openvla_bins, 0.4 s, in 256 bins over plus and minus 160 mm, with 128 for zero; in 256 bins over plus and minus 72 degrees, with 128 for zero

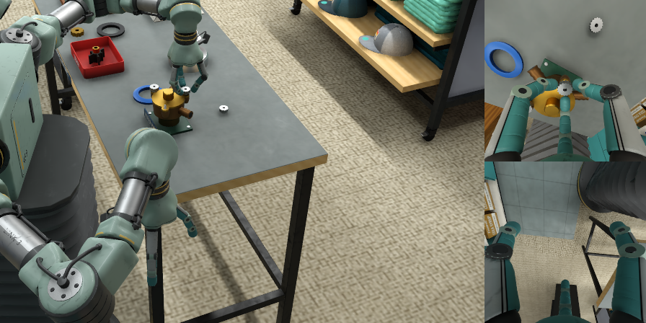R -169 164 1305, -5 76 64, -3 -64 76, 142, tips 0 -82 147, 71 41 147, -71 41 147. L -158 -207 1871, -5 76 64, 99 10 -4, 28, tips 0 22 147, 19 -11 147, -19 -11 147. Base. Camera 1162, 5 -76 -64

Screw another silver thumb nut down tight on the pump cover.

128 128 128 128 128 128 255 128 128 128 128 128 128 128 128 128 129 128 127 133 57 69 50 128 128 128 128 128 128 128 128 128 128 128 128
